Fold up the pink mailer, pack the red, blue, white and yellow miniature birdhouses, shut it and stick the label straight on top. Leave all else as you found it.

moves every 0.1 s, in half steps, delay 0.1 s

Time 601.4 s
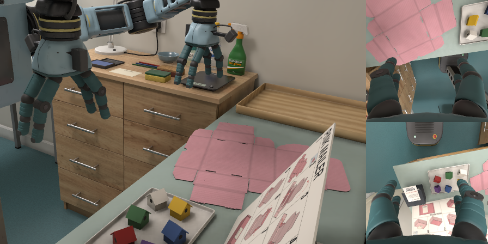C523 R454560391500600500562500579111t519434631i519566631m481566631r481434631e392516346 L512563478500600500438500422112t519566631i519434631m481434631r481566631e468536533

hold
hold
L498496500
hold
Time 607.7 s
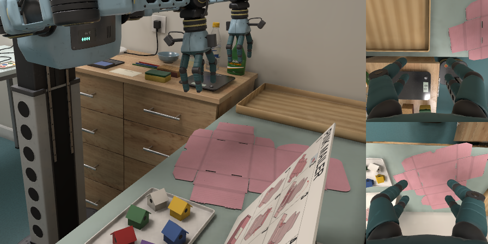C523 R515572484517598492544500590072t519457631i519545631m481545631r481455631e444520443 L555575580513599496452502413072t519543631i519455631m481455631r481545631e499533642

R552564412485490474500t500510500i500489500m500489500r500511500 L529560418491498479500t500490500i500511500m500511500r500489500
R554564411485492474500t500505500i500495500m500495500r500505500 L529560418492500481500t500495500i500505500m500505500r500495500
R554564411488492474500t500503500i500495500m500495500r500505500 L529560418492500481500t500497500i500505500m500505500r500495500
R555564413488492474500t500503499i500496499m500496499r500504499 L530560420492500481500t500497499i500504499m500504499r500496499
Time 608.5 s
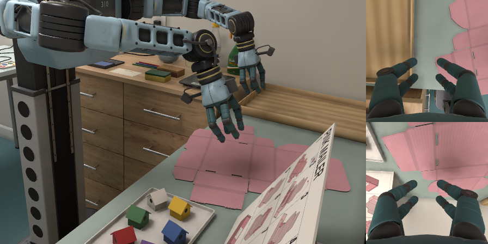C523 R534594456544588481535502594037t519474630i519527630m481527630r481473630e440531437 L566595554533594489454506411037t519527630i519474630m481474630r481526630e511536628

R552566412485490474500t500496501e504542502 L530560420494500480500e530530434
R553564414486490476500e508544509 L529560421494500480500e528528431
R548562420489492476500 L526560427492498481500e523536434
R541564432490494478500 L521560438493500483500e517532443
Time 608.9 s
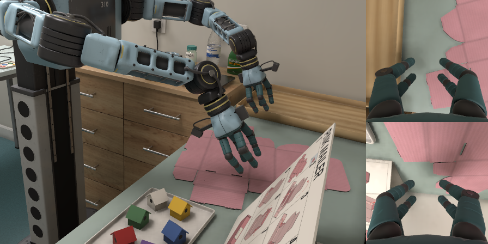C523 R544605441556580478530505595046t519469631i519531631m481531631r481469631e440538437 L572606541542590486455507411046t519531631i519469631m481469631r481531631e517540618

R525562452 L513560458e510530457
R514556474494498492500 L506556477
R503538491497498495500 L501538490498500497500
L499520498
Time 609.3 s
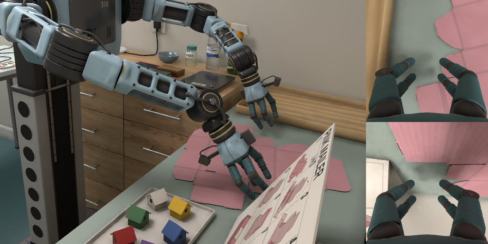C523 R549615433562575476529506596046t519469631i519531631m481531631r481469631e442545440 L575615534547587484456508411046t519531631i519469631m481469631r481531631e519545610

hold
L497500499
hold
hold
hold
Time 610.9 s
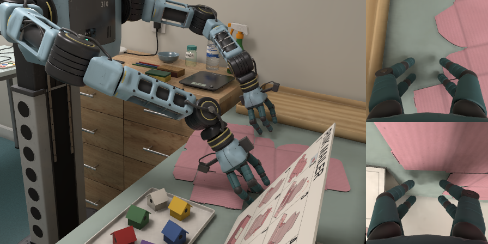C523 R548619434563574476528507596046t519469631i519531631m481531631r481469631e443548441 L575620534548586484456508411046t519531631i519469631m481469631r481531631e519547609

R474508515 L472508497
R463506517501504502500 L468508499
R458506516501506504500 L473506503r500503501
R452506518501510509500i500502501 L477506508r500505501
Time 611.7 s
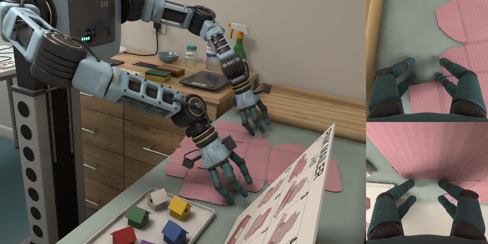C523 R537621439559577473535506594044t519469631i519529631m481531631r481469631e437548435 L569621535548586483456507410046t519531631i519469631m481469631r481529630e518548612

R421508536503516515500i500504501 L470506520r500507502e495494518
R425508538504516514500i500504501 L473506521
R429508538504514514500i500505501 L474506522
R435508536504514514500 L476508521
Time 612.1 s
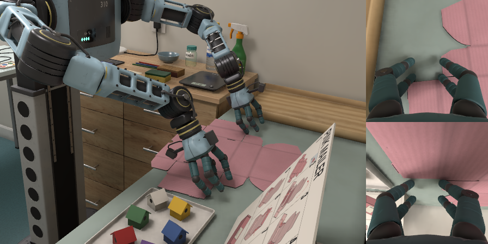C523 R523621445550581470544506590045t519469631i519530631m481531631r481469631e432546431 L564621538548586483456507410046t519531631i519469631m481469631r481532631e516547617

R441508534503514512500 L478508522
R449508532502512511500 L482508519
R457508529501508509500 L485508517r500501500
R467508522501506509500i500505501 L487508513
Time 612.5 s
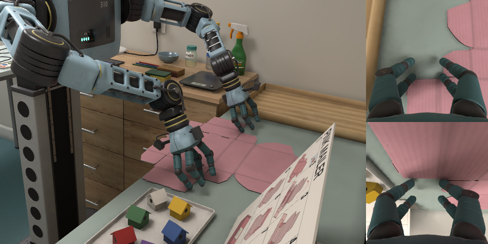C523 R515621450544584469549506587045t519469631i519531631m481531631r481469631e430545430 L561621540548586483456506410046t519531631i519469631m481469631r481534632e515547619

R477508516i500505502 L491508511r500499500
Lr500498500
Lr500497501
R492508503
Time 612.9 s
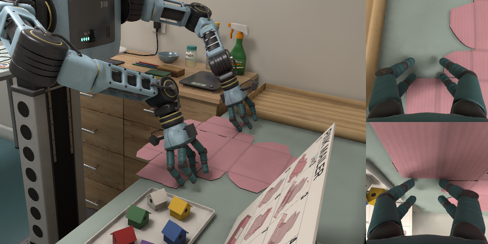C523 R511621453541586469552506585045t519469631i519531631m481531631r481469631e430546430 L560621542548586483456506410046t519531631i519469631m481469631r481535631e514547620

Ri500506501 Lr500496500
Lr500495500
hold
R497494507t500488500i500519499m500512500r500488500 L504500502494502506500t500506500i500494500m500494500r500501500
R502468518498500501500i500521499e508478502 L513486498479506516500r500502500
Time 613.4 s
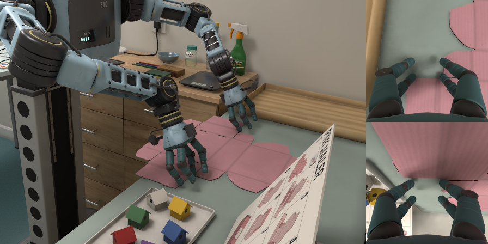C523 R511621453541586469552506585046t519469631i519531632m481531631r481469631e429546430 L560621542548586483456506410046t519531631i519469631m481469631r481534631e514547621

R502454542497498495500i500522499m500510500r500490500 L522470493463510524500
R492460575495498489500i500514499 L526458488452512529500r500504500
R477478602496496486500t500499500i500498500 L523458487447512533500
R468492615494496484500i500492500 L520466487446512534500
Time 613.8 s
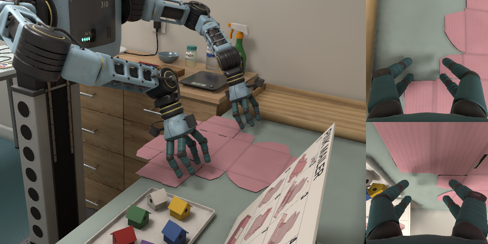C523 R511616458542585468552506585078t519457631i519551631m481542631r481458631e431543431 L562618541536587467453487413057t519537631i519464631m481464631r481536631e512545625

R466498619496496483500 L520478487446512534500
R469500619496498483500 L520488487446512534500
R469500619496498483500 L517494486446512534500
R467498620496496483500e556526559 L514496486445512532500
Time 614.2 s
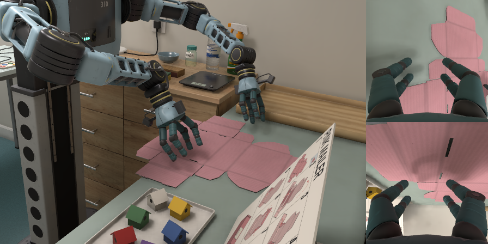C523 R506614478551580467550504586071t519457631i519544631m481542631r481458631e437547436 L565614538516579440454453425058t519537631i519463631m481463631r481537631e511546627

R467500620496496483500 L513498487445510532500
R468502618496496483500 L512498485445510532500
R473512597497498485500 L512500485446510534500
R481526565498498489500 L512500485446512534500e505578415
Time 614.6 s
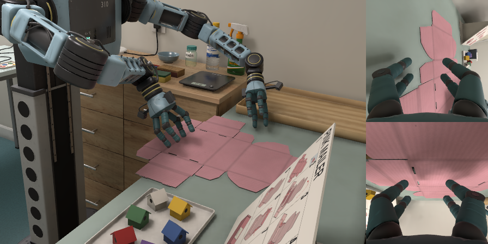C523 R501614500559573466549501587070t519457631i519544631m481543631r481458631e449553450 L568614535496555417463422450058t519537631i519463631m481463631r481537631e511558621

R488534532 L507500488454510528500e502568417
R493534512 L501502490471506517500
R497526502
R497522499
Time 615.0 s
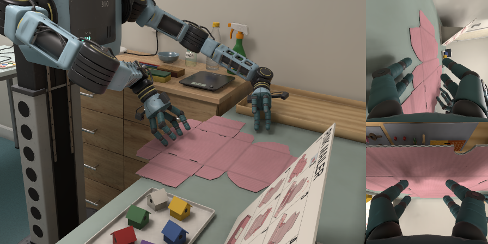C523 R499619506562571465549500587070t519457631i519543631m481543631r481458631e450557454 L569613533485533407473408471058t519537631i519463631m481463631r481537631e512566611

R497518499 L496498501
hold
L493498486499502498500
Ri500499500 L485494460495506496500e499516474
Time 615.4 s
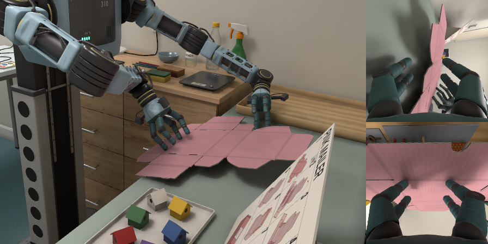C523 R499622506562571466548500588070t518457631i519543631m481543631r481458631e450558455 L569613533484532406474407473058t519537631i519463631m481463631r481537631e511566610

R497500499 L478492435494510494500e498524458
L474492421493512493500
Rt500501500i500499501 L473492417493512493500
L473490417492512491500
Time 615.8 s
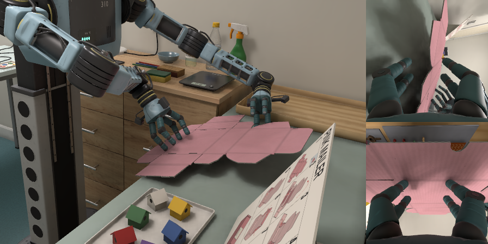C523 R499622506562571466548500588070t518457631i519543631m481543631r481458631e450558455 L566613524481529406470407477058t519537631i519463631m481463631r481537631e511569605

L472486422491512489500
L472478430491512487500
Ri500499500 L473468446492512484500
L476458468491512479500
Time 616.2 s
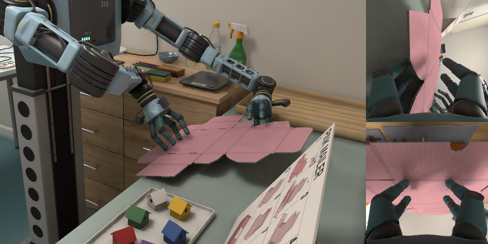C523 R499622506562571466548500588069t518458631i519543631m481543631r481458631e450558455 L562611511476526407464408484058t519537631i519463631m481463631r481537631e512571597

R508490497503500508500 L479458487492512481500
R524468496512500521500 L484470501493508483500
R540454495520500537500 L489484505494506487500
R551452497527500547500i500501500 L491494504496504491500
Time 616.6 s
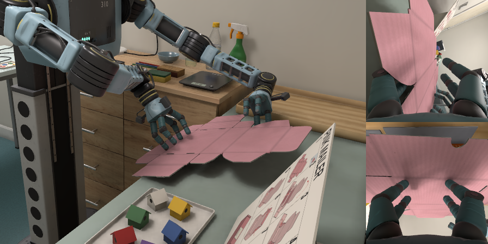C523 R501621506559574467548500588068t518458631i519542631m481543631r481458631e450557454 L559605507472525407453412490058t519537631i519463631m481463631r481537631e512570599

R554466502531500554500 L491498504494502492500
R555480507532500555500 L491498504494502492500
R550498510534500554500 L490496507494502492500
R544512512532500551500 L490496507496504491500
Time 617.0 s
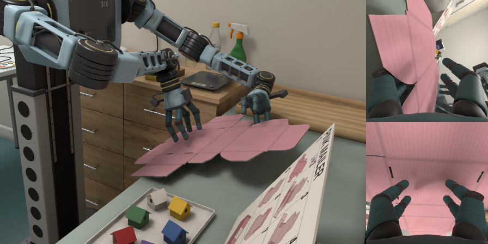C523 R509616506534592480549501587069t518458631i519543631m481543631r481458631e451553453 L558604508472523407449414494058t519537631i519463631m481463631r481537631e511571600

R533524509526500543500 L490498507496504491500
R521534506518498531500e517512539 L491498504496504491500
R509540503514498522500 L492498503496502493500
R504544502510500515500
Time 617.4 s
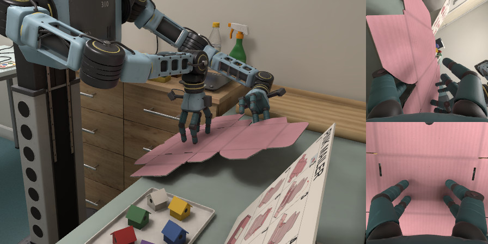C523 R515620509507600496548500588069t518458631i519543631m481542631r481458631e455555461 L557604509471523407444417497059t519537631i519462631m481463631r481537631e511572602

R501540502508500512500
Rm500502501
Rm500503501 Li500503500m500505500
Rm500504501r500503501 Lm500507500
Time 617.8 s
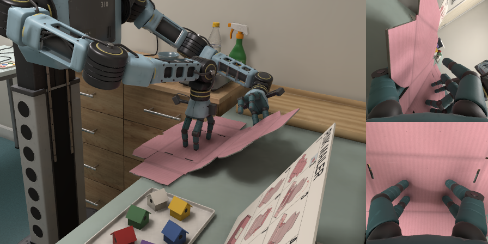C523 R516623509501600500548500588069t518457631i519543631m481540630r481455630e455556463 L556604510472522407443418498059t519537631i519462631m481458631r481537631e511572602

R493518500m500505501 Lm500508500
Lm500509500
Rm500506501r500504501
Rt500500501 Lm500510499
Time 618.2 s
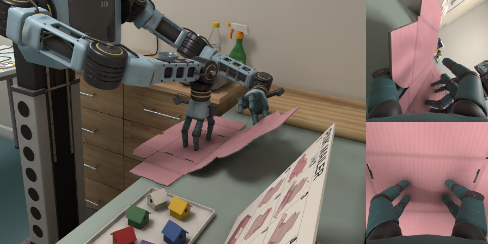C523 R516623509501600500548500588069t518457631i519543631m481540631r481455631e455556463 L556604510472522407443418498058t519537631i519463631m481459631r481537631e510572602

Rm500507501r500504501 Lm500510499
Lm500511499
Rm500508500r500504500
Rr500505500
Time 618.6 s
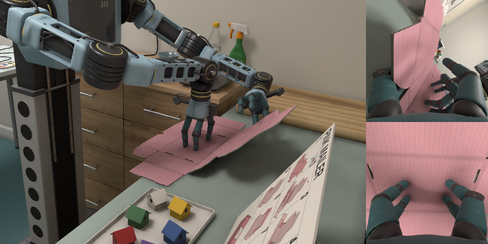C523 R516623509501600500548500588069t518458631i519543631m481541631r481456631e455556463 L556604510472522407443418498058t519537631i519463631m481461631r481537631e511572602

Rt501499500i500499499 Lm500510500
Rm500509500
L489500502496506491500t500489500m500502500r500490500
L476508511488514474500t500491499i500514498m500513498r500486498
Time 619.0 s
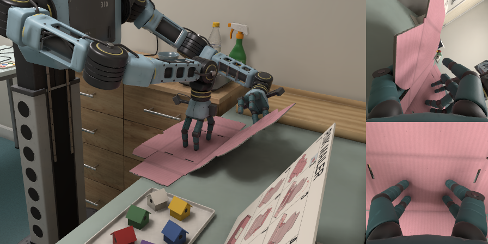C523 R516623509500600500548500588069t518458631i519543631m481541631r481458631e455556463 L556604509472522407443418498057t519537631i519464631m481463631r481537631e511572602

Ri500501501m500510500 L463516517482522459500t500480495i500532491m500532491r500469491
L456522524479528451500t500473490i500547480m500548480r500458480
Rt501498501 L457520526482530447500t500476490i500539480m500544479r500464481e494506509
Rt501498500 L460520529483532446500t500510504i500484506m500489504r500516506e497500509
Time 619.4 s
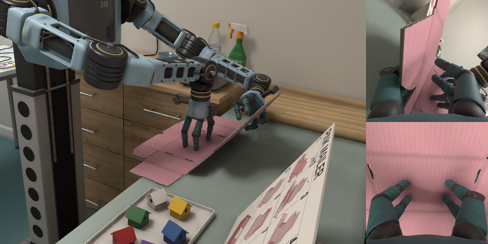C523 R516623509501600500548500588069t519458631i519543631m481542631r481458631e455556463 L552606512467520408429431511011t519517627i519490625m481483627r481510625e509574603

Rm500506499r500502500 L460522529489532445500t500516506i500472510m500479507r500527510
Rm500498500r500502501 L462528530492532445500t500519506i500468510m500476507r500531510
Rm500494500 L467516527496532443500t500507502i500476505m500482504r500515504
Rm500493500 L472516523498532443500t499500500i500487501m500495501r500503501
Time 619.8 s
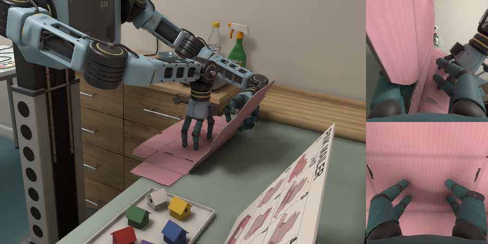C523 R516623509500600500548500588069t519457631i519542631m481550631r481457631e455557464 L546609516458524413414457529038t519527631i519473631m481473631r481525631e509574606

Rt500499501 L474514519500528442500t500497499i500495500m500504499r500497499
Rm500496500 L478516514499526445500i500501500r500496499
L482518512498522446500i500506500m500506499
Rt499500500 L486520507497518449500i500510500m500506499
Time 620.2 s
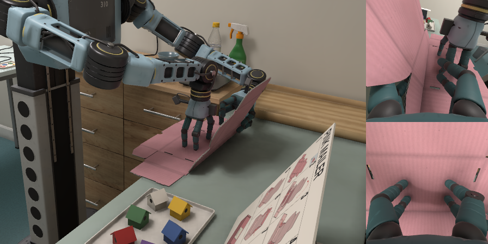C523 R516623509500600500548500588069t519456631i519542631m481544631r481457631e455556464 L542612521454538420411487544052t518527631i519459632m481469632r481528631e508572610

Ri500502500 L489524502496512455500i500512499
Rt499502500i500497500m500495500r500505500 L493530500496508465500i500514499m500504499
Rt500506500i500491500m500489500r500510500 L494534499499504477500i500514498m500501499
Rt500508500i500488500m500486500r500513500 L496536501499502488500i500513498m500499500
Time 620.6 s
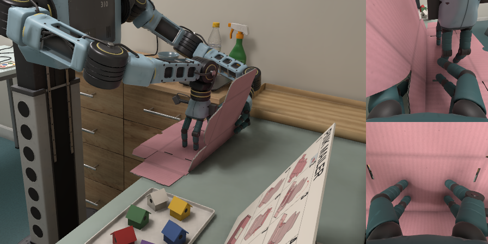C523 R516623509500600500548500588069t519456631i519542631m481544631r481457631e455556464 L541616522459547422415511551046t519527631i519465632m481474631r481527631e507572613

Rt500507500i500490500m500490500r500510500 L497530499i500513498
Rt500505500i500494500m500495500r500507500 L497520499i500512498
R497504499t500502500i500499500m500499500r500504500 L497516499502500499500i500513498
R499480498t500501500i500501500m500501500r500502500 Li500513498
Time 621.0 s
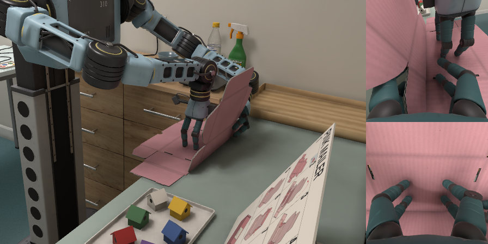C523 R516623509500600500548500588061t519460631i519537631m481537631r481460631e455557464 L540619522461549422416516552042t519527631i519469631m481474631r481526630e506573613

R500468500i500502500m500502500r500501500 Li500513498r500501501
R499468498t500497500i500506500m500506500r500496500 L498516501i500513497
hold
Ri500504500 Li500513497r500501502
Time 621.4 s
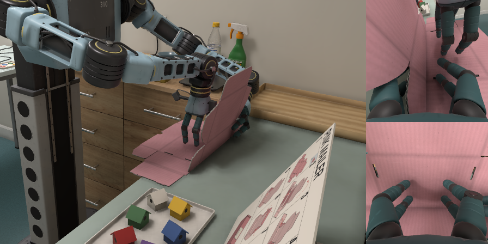C523 R516620509500600500548500588063t519460631i519539631m481538631r481461631e455555463 L540619522460549422416515552039t519527631i519472631m481473631r481527630e506573613

R500498500 Lr500501502
Li500512498
Lr500501502
hold
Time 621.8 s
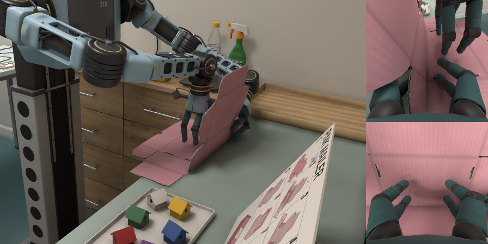C523 R515619509500600500548500588069t519458631i519543631m481542631r481458631e455555462 L540619522460549422416515552037t519527631i519474631m481473631r481526631e506573613

R502502499
R503502498
hold
Lr500502501
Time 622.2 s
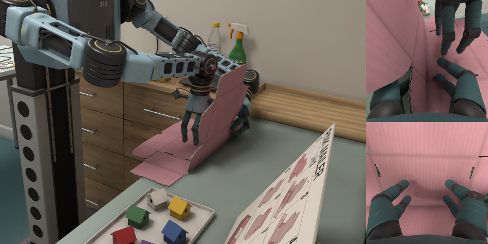C523 R516619509500600500548500588069t519458631i519543631m481542631r481458631e455555463 L540619522460549422416515552036t519527631i519475631m481473631r481526631e506573613

Li500509498
hold
hold
R473488477504526492500t500512500i500488500m500488500r500512500 Li500508498
R447478453512552485500
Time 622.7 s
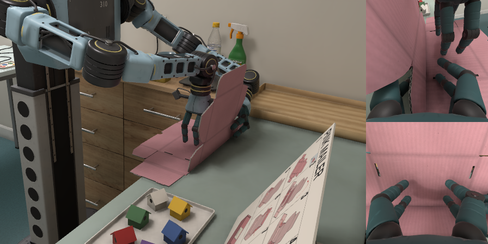C523 R516619509501600500548500588068t519458631i519543631m481542631r481458631e455555463 L540619522460549422416515552036t519527631i519475631m481473631r481526631e506573613

R428474428523572480500t500512500i500488500m500488500r500512500 Lr500503501
R425478413533578481500t500507500i500489500m500489500r500511500e383512364 Li500507498
R429486408539578483500t500509499i500487498m500487498r500513498 Lr500503502
R432488406543576486500t500504500i500496500m500496500r500504500
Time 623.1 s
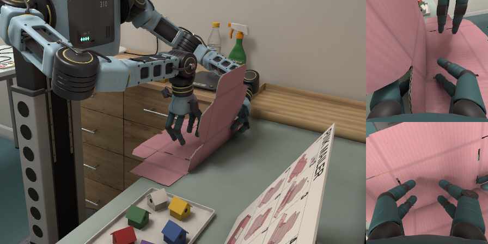C523 R505615498514598510577483562041t519472631i519529631m481528631r481472631e443557445 L540619522460549422416515552036t519527631i519475631m481473631r481526631e506573613

R438494407547574491500t500508498i500489497m500489497r500512497
R445498407551570497500t500518494i500475490m500475490r500526490 Li500506498
R456504409558564504500t500500501i500501501m500501501r500498501
R466508410563560508500t500494502 Lr500504501
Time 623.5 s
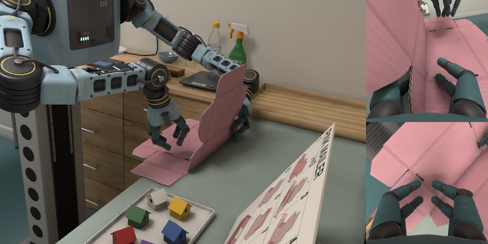C523 R496614483527592528593467519010t519485628i519512627m481511627r481490627e419559429 L540619522460549423416515552037t519527631i519474631m481473631r481526631e506573613

R473510410567558510500
R482512411567556513500m500508502
R505514410566552516500
R533516413563548518500r500499500 Lr500505501
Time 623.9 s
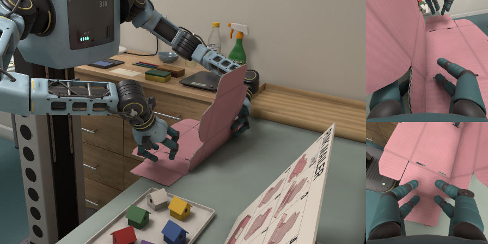C523 R491615469535579550594475476031t519476631i519523631m481523631r481476631e400559424 L540619522460549423416515552037t519527631i519474631m481473631r481526631e506573613

R565516432552538516500 Li500506499r500505502
R582514464538530511500
R572508510517518501500e550520517
R544502545501510490500e522508507
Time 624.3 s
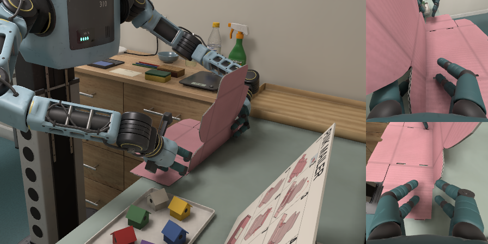C523 R501617458541565564587493451032t519476631i519524631m481524631r481476631e403564427 L541619522460549423416515552037t519527631i519474631m481473631r481526631e506573613

R503498558489504491500
R471496558485502496500 Li500506499
R459496554479500502500 Lr500505502
R460500558473498506500
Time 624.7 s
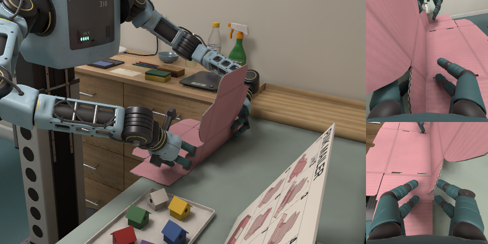C523 R502617467545567559585488449034t519476631i519525631m481524631r481476631e404564427 L540619522460549423416515552037t519527631i519474631m481473631r481526631e506573613

R474500565461496509500
R491500569452494511500i500497499 Li500505499r500506502
R511496570445498511500
R526496564443504512500
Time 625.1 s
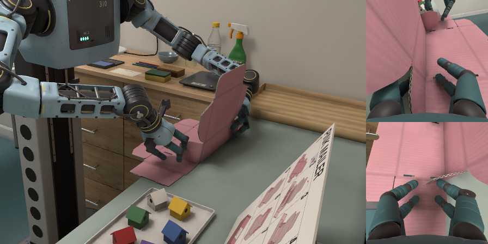C523 R498617477540580544587481454034t519476631i519526631m481524631r481476631e404561425 L540619522460549423416515552037t519527631i519474631m481473631r481526631e506573613

R542496556447514504500i500498500
R551498548455524497500 Li500505499r500506502
R557500534466528482500 Li500505499
R557504524476528475500 Li500505499r500506502
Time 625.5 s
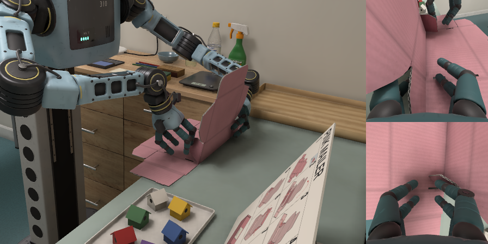C523 R504617485541590515584470454030t519475631i519522631m481524631r481476631e419561430 L540619522460549423416515552037t519527631i519474631m481473631r481526631e506573613

R541504514487520477500e529514522
Ri500502501
Ri500503501
R503500501 Lr500507501
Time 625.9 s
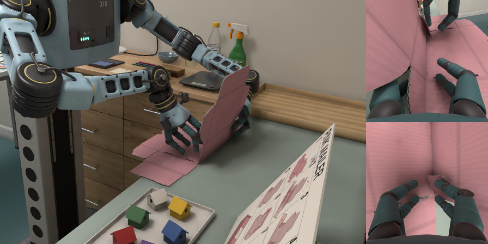C523 R511617487552585504574457448030t519475631i519522631m481524631r481476631e426564434 L541619522460549423416514552038t519527631i519473631m481473631r481526631e506573613

R503500501499500498500
Ri500503500
Lr500507502
R500502500i500503500 Li500506498
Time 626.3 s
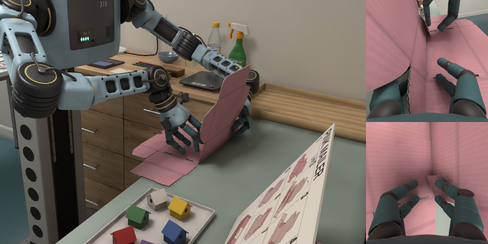C523 R511617487553585503574456449032t519475631i519523631m481524631r481476631e426564434 L541619522460549422416515552038t519527631i519473631m481473631r481527631e506573613

hold
R488488515492490506500t500512500i500489500m500489500r500512500
R471460543476472511500t500508498i500488497m500488497r500513497
R450448577462450518500t500519492i500470487m500470487r500530487
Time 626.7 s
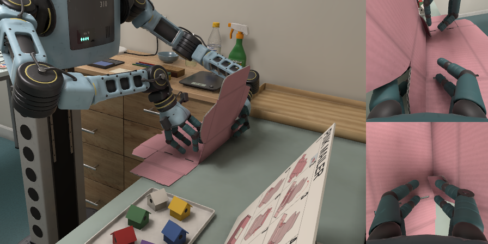C523 R510617488552586503576456451023t519481631i519520631m481520631r481480631e426564434 L540619522460549423416514552038t519527631i519473631m481473631r481526631e506573613

R436460605456434524500t500529484i500458472m500458472r500542471
R427482621456424527500t500528484i500462471m500462471r500538470e583470553 Li500507498
R422494629457418529500t500519489i500475481m500471478r500529478e590474570 Li500507499
R421498630458416531500t500489505i500514507m500511505r500489505e593474585 Le500500500
